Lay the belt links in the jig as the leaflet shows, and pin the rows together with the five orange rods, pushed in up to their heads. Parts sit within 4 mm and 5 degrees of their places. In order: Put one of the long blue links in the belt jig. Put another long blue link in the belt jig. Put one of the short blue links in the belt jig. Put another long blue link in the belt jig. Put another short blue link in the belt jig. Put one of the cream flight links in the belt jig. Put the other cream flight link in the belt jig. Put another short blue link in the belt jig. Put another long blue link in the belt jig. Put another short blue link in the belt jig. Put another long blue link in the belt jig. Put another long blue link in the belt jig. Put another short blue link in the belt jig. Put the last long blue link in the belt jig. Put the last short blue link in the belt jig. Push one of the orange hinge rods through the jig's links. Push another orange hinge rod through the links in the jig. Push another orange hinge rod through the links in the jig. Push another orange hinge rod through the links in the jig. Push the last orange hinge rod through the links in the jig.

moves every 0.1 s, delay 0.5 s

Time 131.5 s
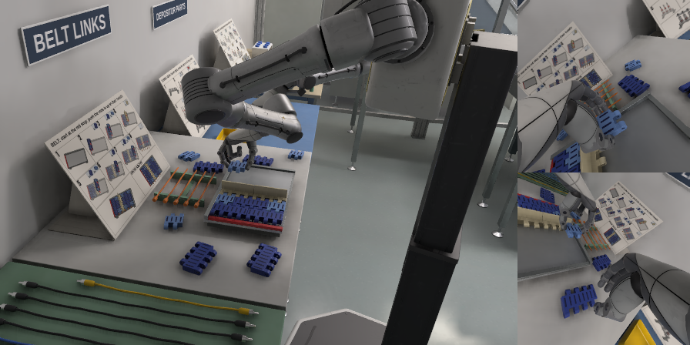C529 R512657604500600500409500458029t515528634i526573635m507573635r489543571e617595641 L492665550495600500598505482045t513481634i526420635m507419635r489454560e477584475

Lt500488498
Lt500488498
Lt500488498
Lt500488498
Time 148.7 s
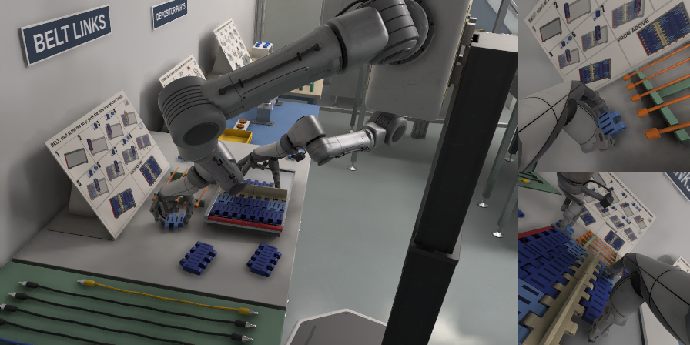C529 R509672540488599506403487519104t509490633i525612635m507613635r489543571e613636578 L450681499496600500600504505045t513481634i525420635m507420635r489454560e474575433

R500484501 Lt500487498m500506499
R499484502 Lt500487498
R493487508 L501494501t500487498
R484491517500499500500e483497514 L501486501t500487498
R474495527499498499500e475494522 L501477501t500487498
R465498536498497498500e469490528 L501469501t500487498
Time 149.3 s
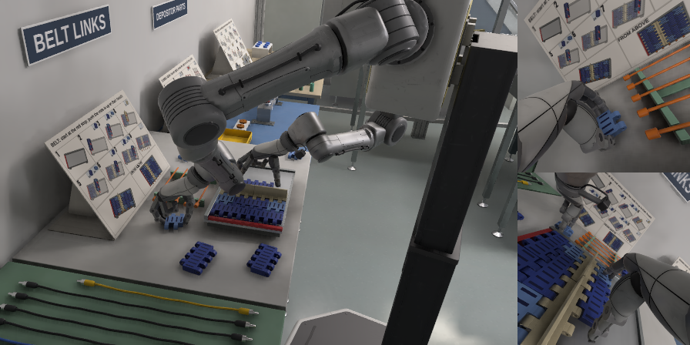C529 R509668540488599506403487519104t509490633i525612635m507613635r489543571e613636578 L450681499496600500600504505045t513481634i525420635m507420635r489453560e474575433

R458498543498496497500 L506466503t500487498
R454498546498495497500 L514470508t500487498e495485500
R453499547498495497500 L527478515500502500500t500487498e495493509
R454499546498496497500 L540484523499504500500t500487498e496504517
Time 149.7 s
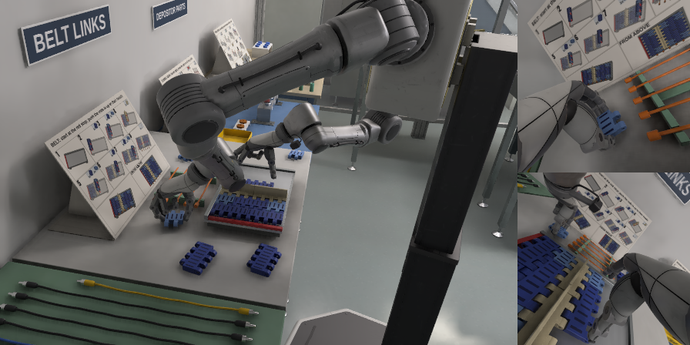C529 R504664544488599506402487518104t509490633i525612635m507613635r489543571e609635581 L450677499496600500600504505045t513481634i525420635m507420636r489453560e473574432

R458501543498496498500 L551488529499504500500t500487498e498514525
R465506536499497499500 L557491533500505500500t500487498e499520532
R476512527499498499500 L559492535500505500500t500487498e501524538
R487516515 L560493534499505500500t500487498e503526542
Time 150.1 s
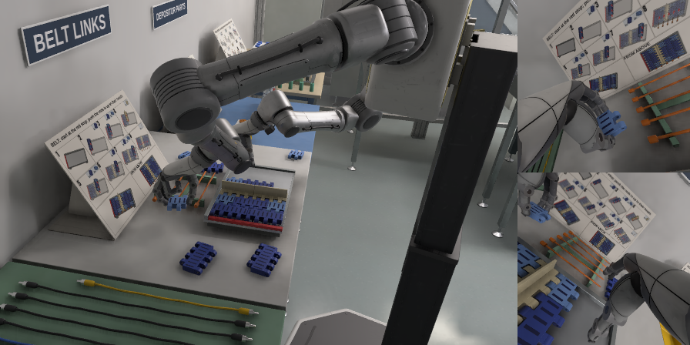C529 R486664562493600503401493512104t509490633i525612635m507613635r489543571e596630593 L453665501496600500600504504045t513481634i525420635m507420636r489453560e471566430

R494513507500500501500 L560493534499505500500t500487498e507528545
R499507502 L560493534500506500500t500487498e511528547
L559493534500506500500t500487498e514527549
L559493534500505500500t500487498e518526552
